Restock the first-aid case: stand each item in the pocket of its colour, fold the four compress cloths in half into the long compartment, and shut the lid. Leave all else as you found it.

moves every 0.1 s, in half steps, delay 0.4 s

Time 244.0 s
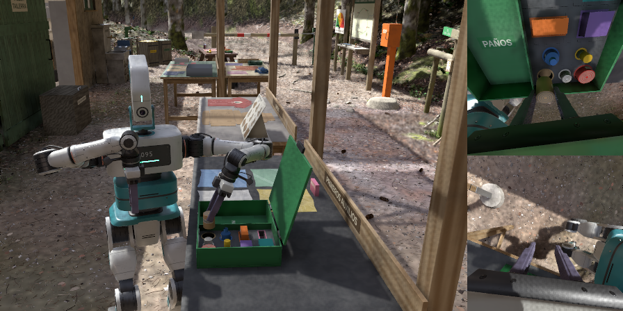C519 R408677614500600500468500595051e336629610 L476697633459591494513500401046e534648705

hold
L502500500
L502504498
L502508498498500502500
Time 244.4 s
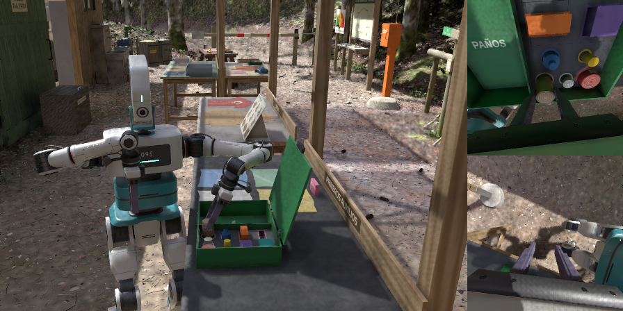C519 R408677614500600500468500595051e336629610 L475704632459591494513500401046e534651704

L500510498
L500510500
L500510500
L500510500
L500510500
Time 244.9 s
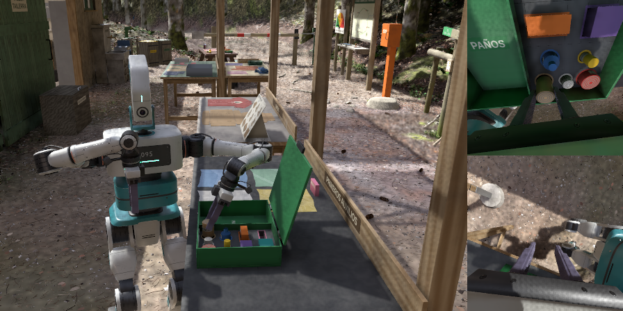C519 R408677614500600500468500595051e336629610 L476705631458591493513499401046e534651704

L500510500
L500510500
L500510500
L500510500
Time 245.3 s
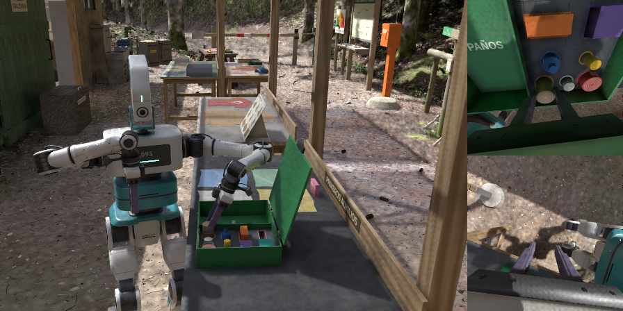C519 R408677614500600500468500595051e336629610 L476707631458590493513499401046e534652704

L500508500
L500508500
L500510500
L500510500
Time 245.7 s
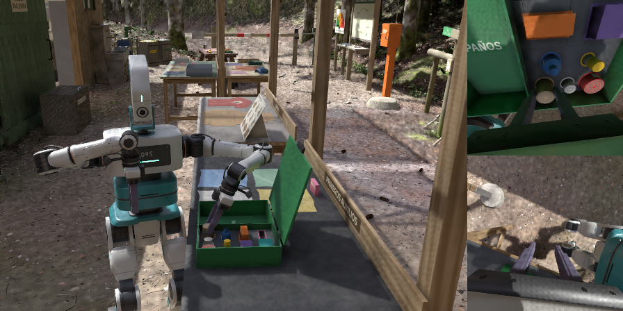C519 R408677614500600500468500595051e336629610 L476709631458590493513499401046e534653705

L500510500
L500500500
hold
hold
